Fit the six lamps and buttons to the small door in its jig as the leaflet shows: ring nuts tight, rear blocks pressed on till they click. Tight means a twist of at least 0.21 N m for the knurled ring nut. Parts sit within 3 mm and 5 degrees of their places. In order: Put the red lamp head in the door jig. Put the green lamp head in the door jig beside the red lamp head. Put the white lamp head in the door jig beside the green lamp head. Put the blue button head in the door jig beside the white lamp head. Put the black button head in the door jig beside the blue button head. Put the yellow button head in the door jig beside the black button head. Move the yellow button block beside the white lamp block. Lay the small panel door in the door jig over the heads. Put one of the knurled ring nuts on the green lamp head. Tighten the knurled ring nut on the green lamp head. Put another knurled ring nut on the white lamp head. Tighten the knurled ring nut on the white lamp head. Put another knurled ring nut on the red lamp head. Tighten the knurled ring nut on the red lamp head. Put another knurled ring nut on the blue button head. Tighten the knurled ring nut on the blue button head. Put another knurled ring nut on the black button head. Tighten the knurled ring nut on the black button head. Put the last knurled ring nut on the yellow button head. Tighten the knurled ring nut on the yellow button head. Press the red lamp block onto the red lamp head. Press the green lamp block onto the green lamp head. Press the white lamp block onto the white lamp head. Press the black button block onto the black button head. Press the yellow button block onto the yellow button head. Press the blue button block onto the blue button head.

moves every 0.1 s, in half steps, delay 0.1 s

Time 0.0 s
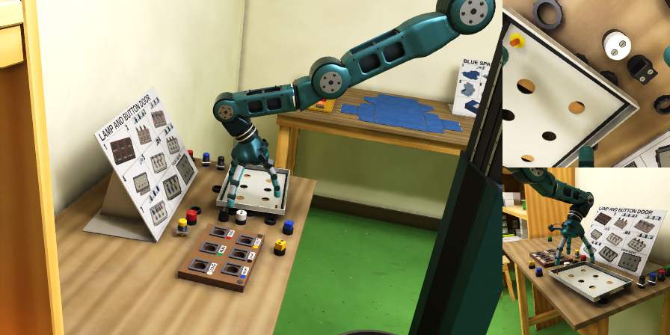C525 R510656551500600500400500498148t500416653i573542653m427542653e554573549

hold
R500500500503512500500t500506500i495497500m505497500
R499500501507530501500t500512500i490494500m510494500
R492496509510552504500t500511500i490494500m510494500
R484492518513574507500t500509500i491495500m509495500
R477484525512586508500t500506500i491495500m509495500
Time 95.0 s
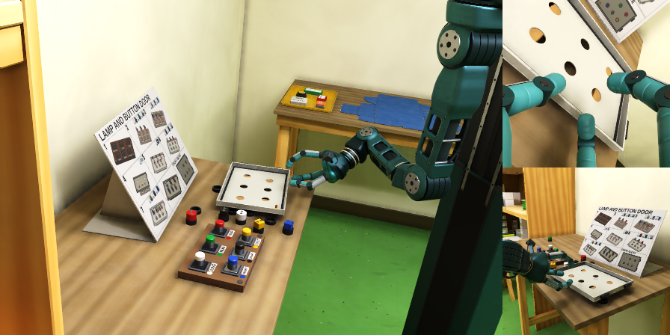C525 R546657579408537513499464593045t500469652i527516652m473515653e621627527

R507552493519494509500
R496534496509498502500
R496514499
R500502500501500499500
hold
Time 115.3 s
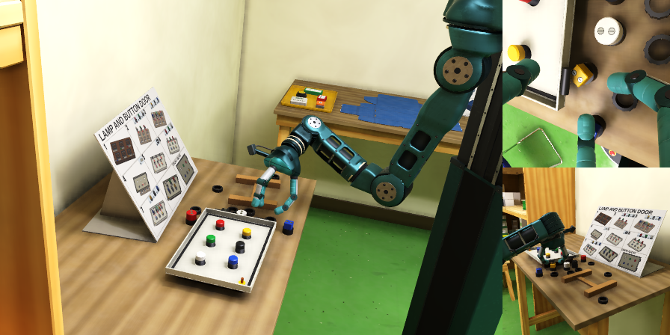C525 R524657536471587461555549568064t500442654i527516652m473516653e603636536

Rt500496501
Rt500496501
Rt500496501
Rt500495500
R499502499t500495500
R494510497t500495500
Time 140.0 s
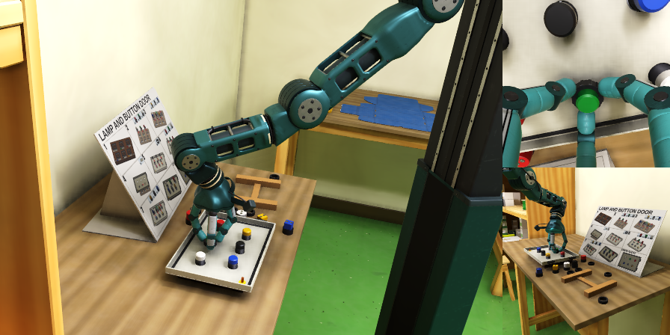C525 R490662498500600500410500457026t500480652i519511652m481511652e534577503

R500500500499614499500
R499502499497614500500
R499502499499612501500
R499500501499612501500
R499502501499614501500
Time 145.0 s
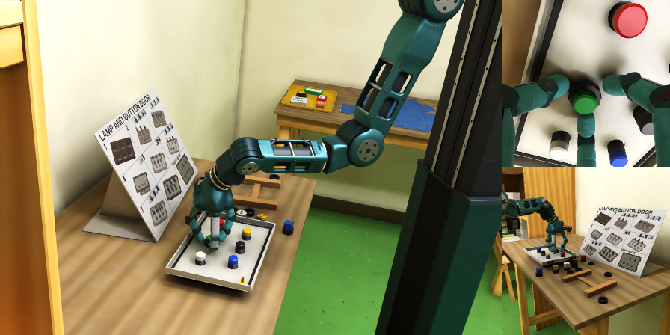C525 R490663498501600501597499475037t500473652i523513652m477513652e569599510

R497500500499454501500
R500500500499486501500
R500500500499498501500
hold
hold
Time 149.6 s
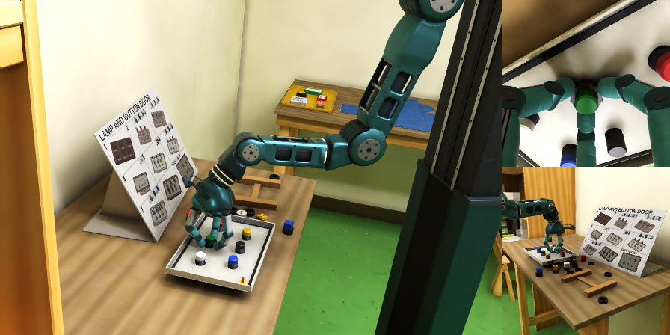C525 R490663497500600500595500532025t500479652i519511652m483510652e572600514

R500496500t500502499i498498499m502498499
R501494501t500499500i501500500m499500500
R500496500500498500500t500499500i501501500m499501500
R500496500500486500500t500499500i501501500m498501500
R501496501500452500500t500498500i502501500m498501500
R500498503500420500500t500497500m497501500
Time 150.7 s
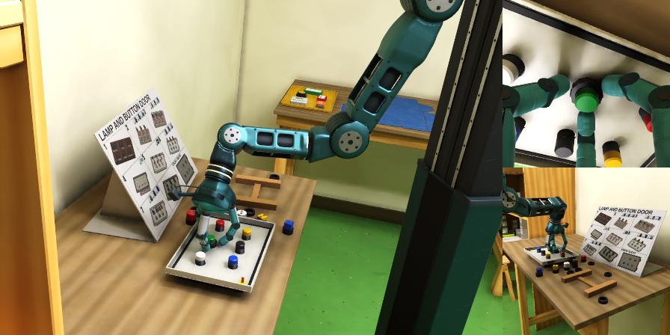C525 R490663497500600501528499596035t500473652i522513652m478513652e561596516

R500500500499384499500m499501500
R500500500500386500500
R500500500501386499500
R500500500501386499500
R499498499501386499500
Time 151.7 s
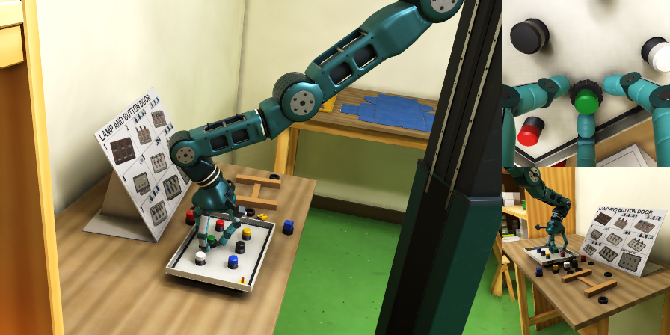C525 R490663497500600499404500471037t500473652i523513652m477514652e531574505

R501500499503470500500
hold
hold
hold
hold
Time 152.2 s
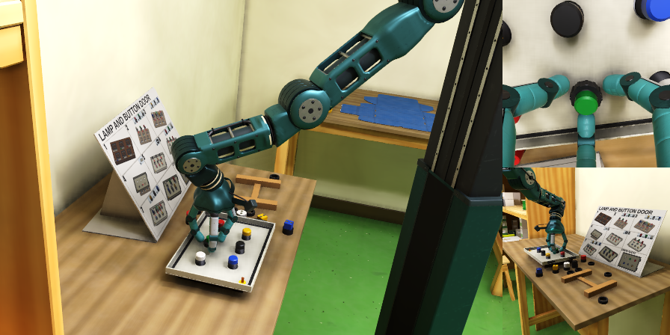C525 R490663497500600500420500441037t500473652i523513652m477514652e534577502

R499500501t500504500i496498500m503498500
R499502501t500505500m504498500
Rt500505500i496497500
R499502501500502500500t500505500i496497500m504498500
Rt500501500i499500500m501500500
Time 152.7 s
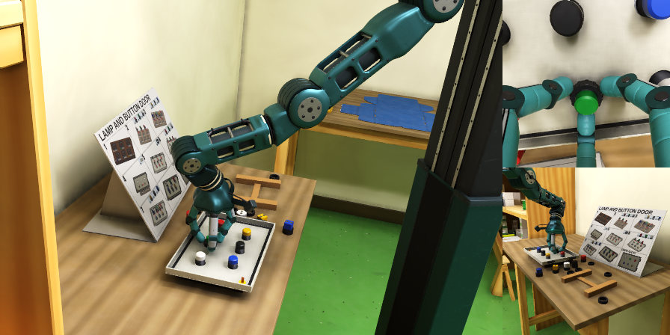C525 R490663497500600500419500441030t500477653i520512653m479512652e533576502

R499502499500510500500t500505498i493496497m506496497
R499502499500548500500t500510495i487492493m512493494
R497502500499590501500t500514493i483490491m516491491
R499500501499610501500t500513494i484491492m516491492
R499500501500614500500
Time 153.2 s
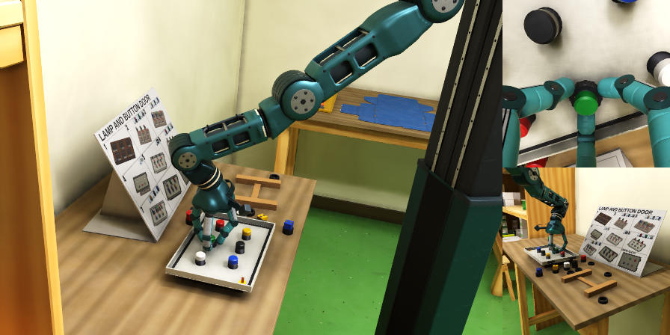C525 R490663497500600500404500473026t500479652i519511652m481511652e529573504

R499500501499614499500
R499500501499616501500
R499500501499616501500
R500500500499614501500
R500500500499614501500
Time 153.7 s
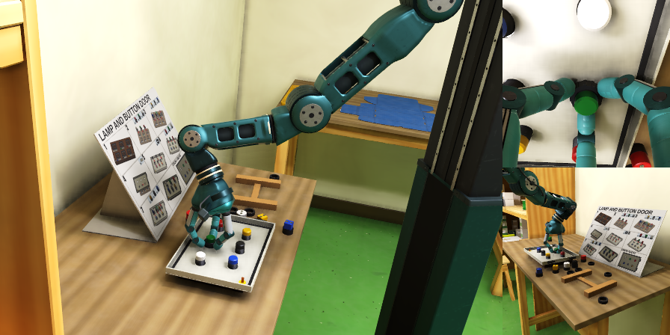C525 R490663497500600501430500572026t500479652i518511652m481511652e540584514

R500500500499614501500
R501502501500614500500
R501502501500614500500
R501502501501614501500
R501502501501612501500
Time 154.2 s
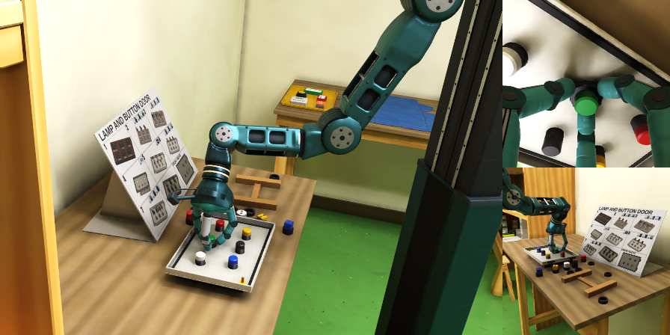C525 R490663498501600500530500595026t500479652i518511652m481511652e560596516

R503502500500606500500
R503502500500598500500
R501500499501570501500
R501500499501532501500
hold
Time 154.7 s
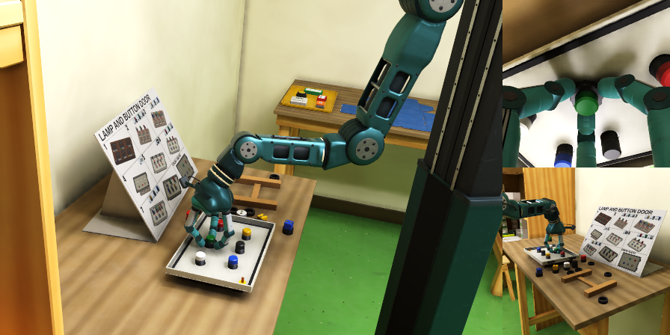C525 R490663498500600499593500536026t500479652i518511652m481511652e571600514

hold
R500498500t500508497i489494495m510494495
R500496500t500502499i497498499m503498499
R501496499500498500500t500499500i501500500m499500500
R500496500500492500500t500499500m499501500
R501498501500460500500t500498500i501501500m498501500
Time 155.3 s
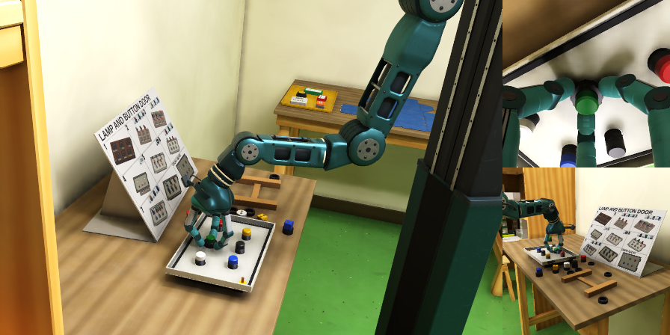C525 R490663497500600500594500533029t500478652i520512653m480511652e572600514

R501498501500426500500t500498500m498501500
R500500500500406500500t500498499i502501499
R497500500500396500500
R499500501500390500500t500498500i502501500
R499500501499390499500m499501500
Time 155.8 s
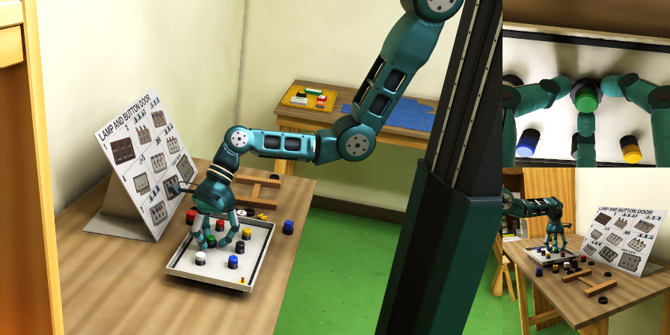C525 R490663498500600501553500585034t500475652i522513652m478513652e565598516

R499500501499390499500
R499500499500388500500
R500500500501388499500
R500500500501390499500t500499500i501500500
R500500500501390499500
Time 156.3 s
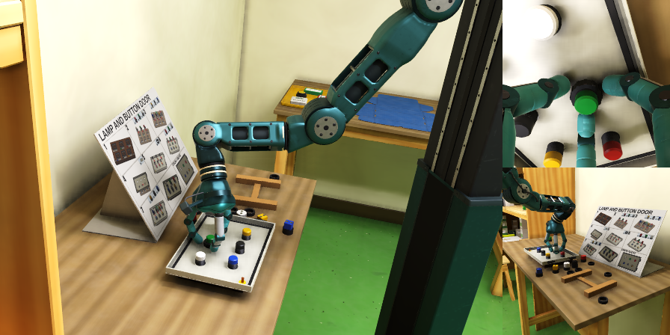C525 R490663498499600500453500588036t500474652i523513652m477513652e546589516

R500500500501390499500
R499498499500390500500
R499498499500390500500
R501498499501388499500
R501498499503390500500
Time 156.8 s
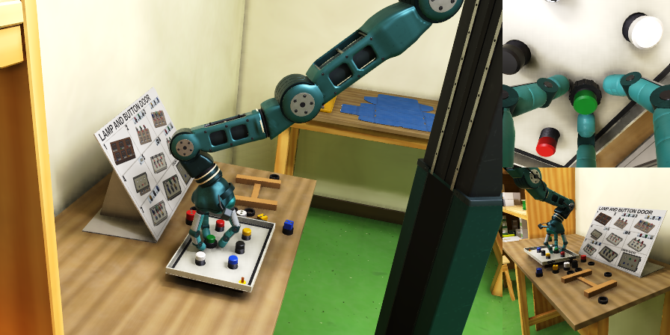C525 R490663498499600499400499504037t500473652i524514652m477513652e530575508

R500500500501390501500
R500502500501388501500
R501500499501390501500
R501500499501390501500
R500502500501390501500
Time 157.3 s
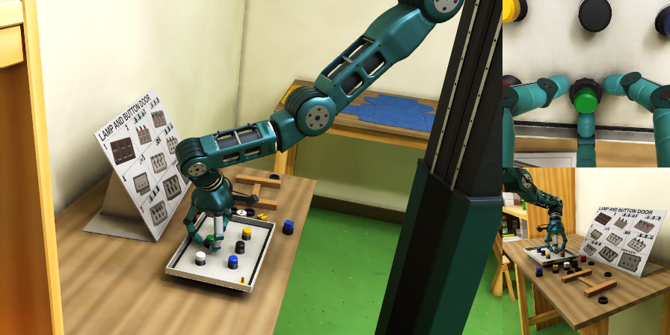C525 R490663497500600499446500416037t500473652i524514652m477513652e539582501

R500502500500390500500
R501500499499390501500
R501500501499388501500
R501502501500388503500
R500502500499390501500
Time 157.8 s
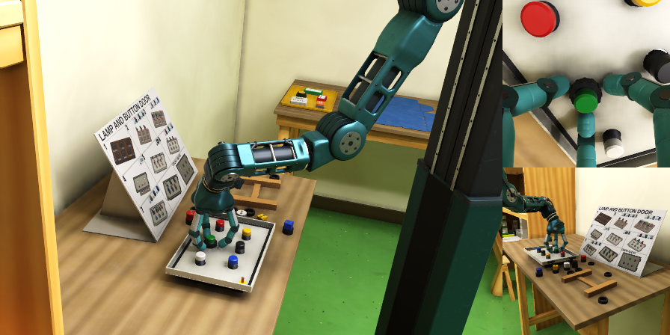C525 R490663497501600500546499411037t500473652i524514652m477513652e558594505

R500500500499394501500
R500500500497396503500
R500500500497418503500
R499500501497460503500
R500500500499488501500
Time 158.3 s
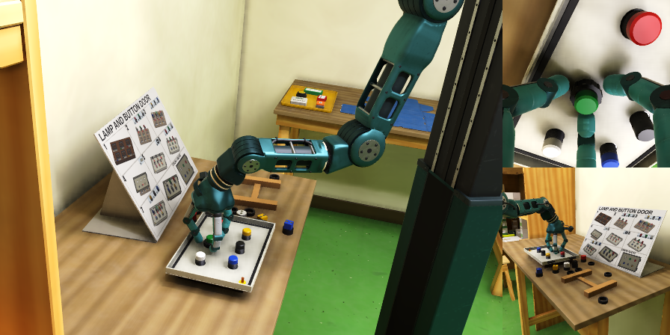C525 R490663498501600500599500485037t500473652i524514652m477513652e571600512

hold
hold
hold
Rt500501500i498499500m501499500
R500502500500502500500t500507500i494496500m506496500
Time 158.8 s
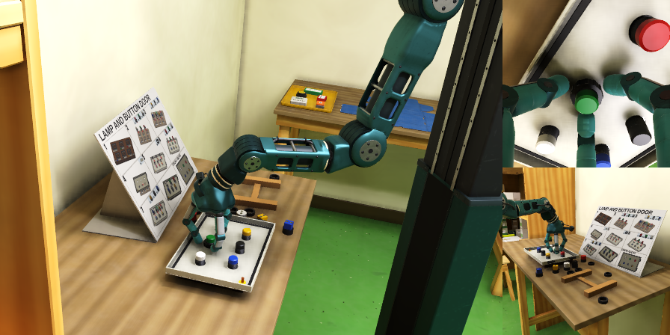C525 R490663497500600500599500490037t500473652i524514652m477513652e571600512

Rt500506500i496498500m504498500
Rt500507498i490494496m510494496
R501500499500502500500t500516492i478487487m522487487
Rt500526485i467481476m533481476
R500500500t500527484i466480475m534481475
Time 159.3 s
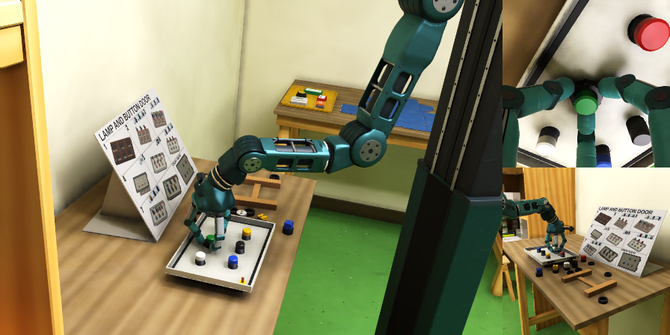C525 R490663497500600500599500488026t500478651i519511651m482510651e571600512

R500500500500502500500i467481475
R500502500
R500502500500508500500
R500502500500540500500
R500502500499574499500
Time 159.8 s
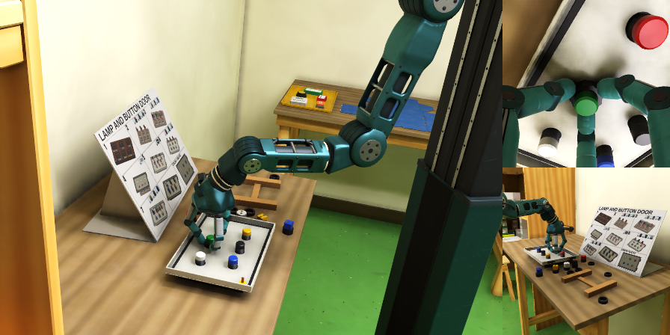C525 R490663498500600500598500481024t500479651i518510651m482510651e571600512

R501502499500590500500
R501502499501594499500
R501502499501592499500
R501504499501594499500
R501504499501594499500
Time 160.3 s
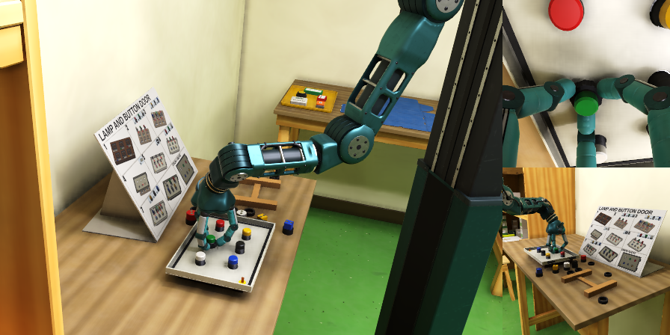C525 R490663498500600500552500415024t500479651i518510651m482510651e562596506

R501504499500594497500
R501504499499594499500
R501504499499594499500
R500504497500594497500
R500504497500594497500
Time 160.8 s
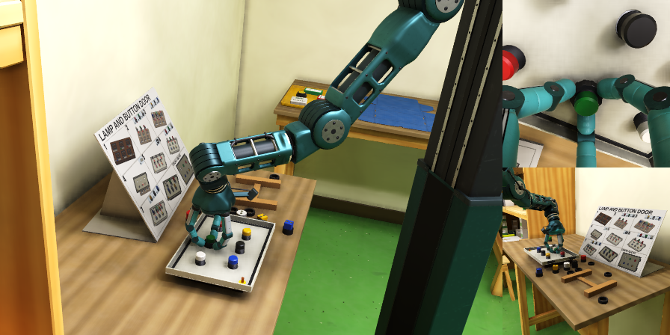C525 R490663498499600500467500406024t500480651i518510651m482510651e546587501

R500504500499594499500
R500506500499594499500
R501506499499594499500
R501506499497594500500
R500506500497594500500
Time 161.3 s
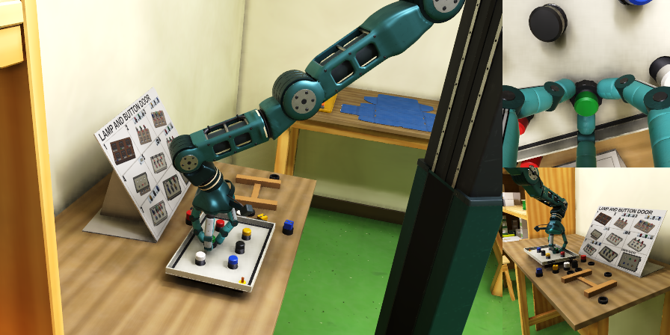C525 R490663498499600501406500465024t500480650i518510651m482510651e529572502

R500506500497594500500
R500506500497596500500
R500506500497596500500
R500508500497594500500
R500508500497594500500
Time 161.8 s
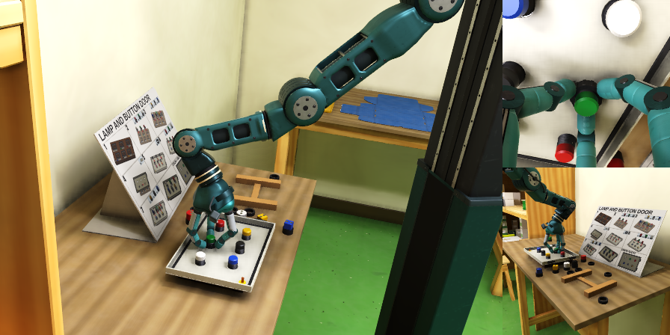C525 R490663498500600501413500550024t500480650i518510651m482510651e533578511

R500508500497586500500
R501508499499580501500t500523487i470483478m530482477
R501506499499576501500
R501506499499576501500
R501506499499576501500
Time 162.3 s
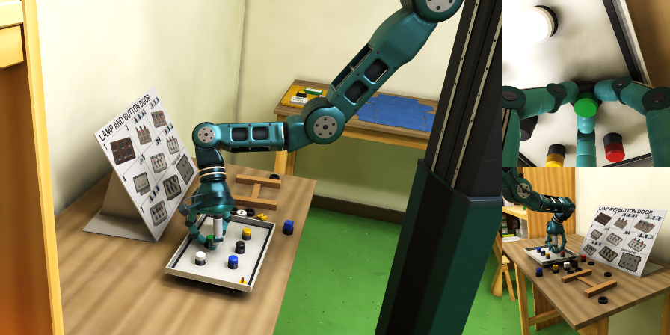C525 R490664498500600501472499596018t500483649i515509650m485509650e547590516

R500508500499576501500
R501508499497576500500i470483477
R501508499497576500500
R501508499500576500500
R501508499500578500500
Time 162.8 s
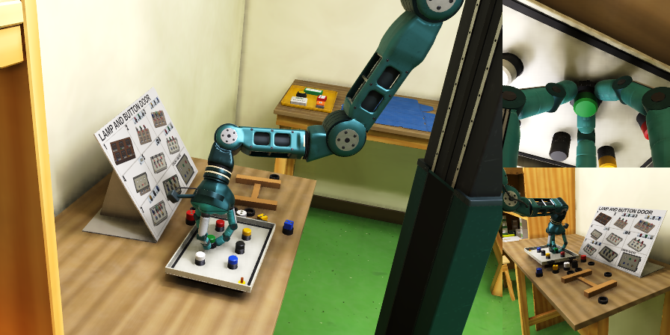C525 R490664498500600500539500592019t500482649i515509650m485509650e561596516

R501510499500578500500t500524487i469482477m531482477
R500510497500578500500
R500510497500580500500
R500512497500574500500
R500510497500546500500
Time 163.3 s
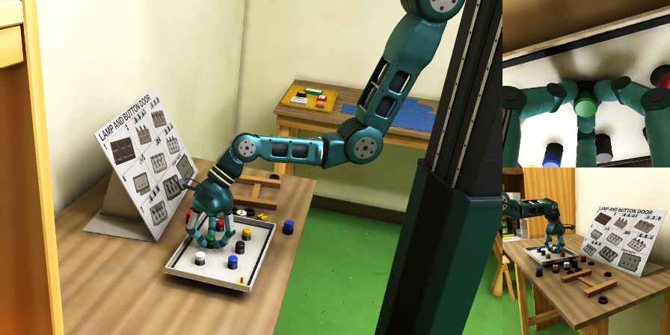C525 R490664498500600500589500545017t500483650i515508650m485508650e570599515

hold
hold
hold
Rt500513494i483490490m517490490
R501510499500506500500t500501500i499500500m501500500
Rt500499500i499500500m499500500
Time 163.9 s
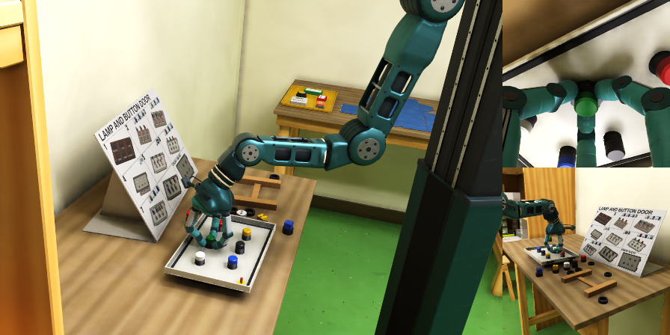C525 R490664498500600500594500534019t500482650i516509650m484509650e571600514

R500510500i501500500
R500504500500500497500t500498499i501501500m499501500
R500496500t500498500i501501500m498501500
R500482500t500489501i509505501m490506501
R500470503501498501500t500485501i513507501m486508501
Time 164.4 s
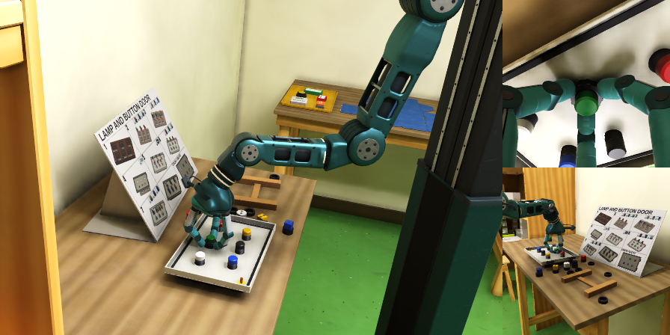C525 R490663497501600500595499532026t500479650i519511651m482510651e571600514

R502462513513490504500t500488501i512507501m489506501
R504462528528480504500t500495501i506503501m495503501
R503466549550464505500t500500501
R504472566568450506500
R507478578575442501500
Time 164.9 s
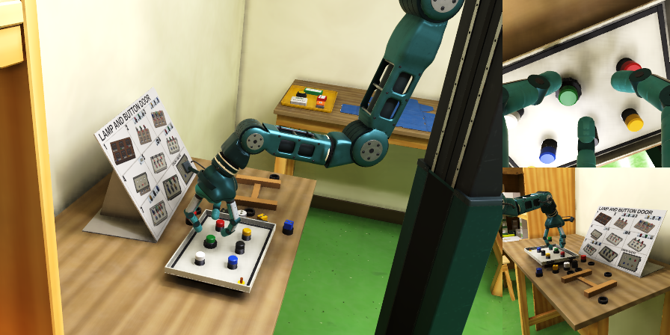C525 R491654504496598521588494546053t500465652i530518652m470517652e573600513

R512484582578438495500
R515488584577436490500
R519492586574436484500
R522496588573436477500
R523500590571436473500
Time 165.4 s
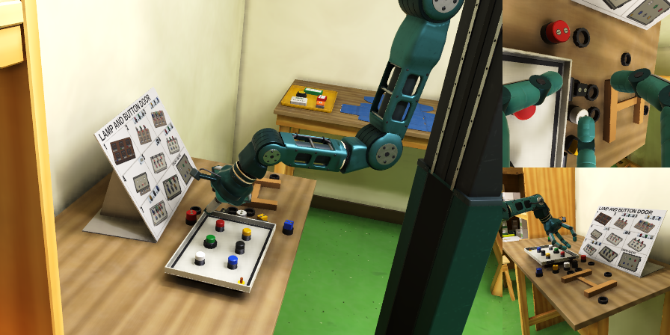C525 R493649528471564571550447568052t500466652i530517652m470517652e583602515

R528502591567434466500
R531502591563434461500
R535502589558434458500
R536502588555436455500
R535502584549438453500
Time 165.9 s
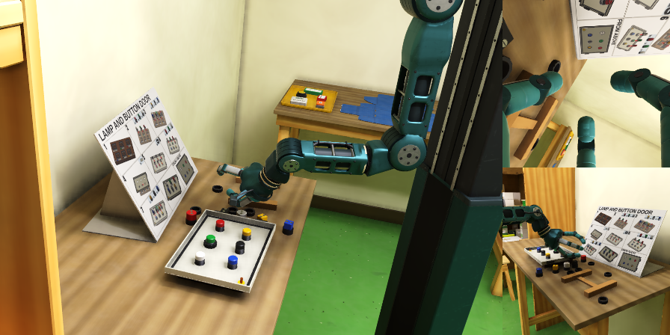C525 R500648553439533572490407535052t500466652i530517652m470517652e599602517

R534502578543442450500
R536502576537444448500
R534502575533446446500
R536500576530446444500
R539502579527444438500
